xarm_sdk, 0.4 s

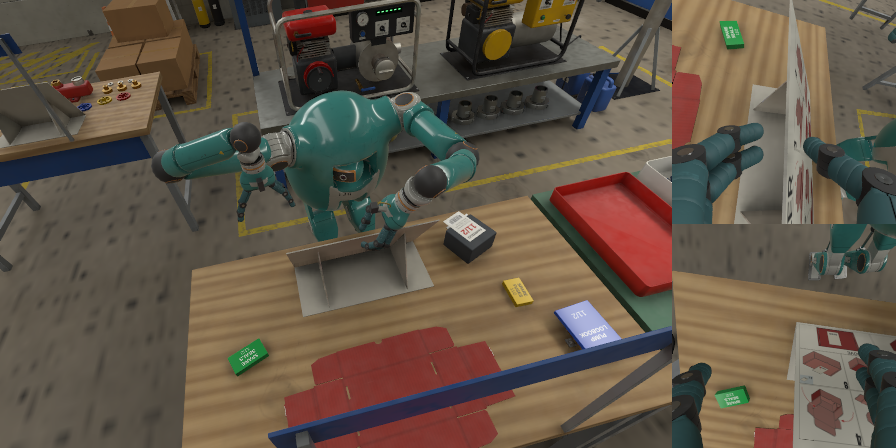R 280 -340 1091, 0 -1 -100, 1 100 -1, 126, tips 0 -75 146, 12 74 147, -12 74 147. L 486 -129 1075, -30 -54 -79, -95 20 23, 35, tips 0 26 145, 12 -26 146, -12 -26 146. Base. Camera 1058 -402 1812, -64 22 -73, 40 91 -8
right.set_servo_cartesian([280.4, -339.6, 1091.3, -179.2, 0.1, 179.7])
right.set_gripper_position(850)
right.move_thumb(0.0, -74.9, 145.6)
right.move_index(11.5, 73.6, 146.7)
right.move_middle(-11.5, 73.6, 146.7)
left.set_servo_cartesian([485.9, -128.6, 1075.2, 163.7, -35.0, -92.1])
left.set_gripper_position(235)
left.move_thumb(0.0, 25.9, 144.6)
left.move_index(11.5, -26.1, 145.9)
left.move_middle(-11.5, -25.9, 145.9)
base.move(0.0, 0.0, 0.0)

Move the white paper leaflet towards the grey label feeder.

right.set_servo_cartesian([280.0, -339.7, 1091.6, -179.2, 0.2, 179.7])
left.set_servo_cartesian([467.5, -124.9, 1043.0, 163.7, -35.1, -92.1])
left.set_gripper_position(164)
left.move_thumb(0.0, 20.6, 145.2)
left.move_index(11.5, -20.6, 146.7)
left.move_middle(-11.5, -20.5, 146.7)
